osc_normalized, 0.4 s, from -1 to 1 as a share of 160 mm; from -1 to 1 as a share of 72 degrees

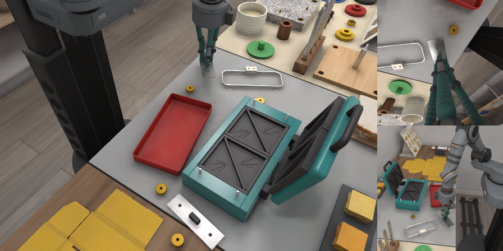R 383 164 70, 0 0 -100, -37 -93 0, 15. Base. Camera 748 -508 647, -35 54 -77, 84 55 1

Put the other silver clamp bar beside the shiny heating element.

[-0.004, 0.001, -0.261, 0.000, 0.000, 0.000, 0.87, 0.000, 0.000, 0.000]
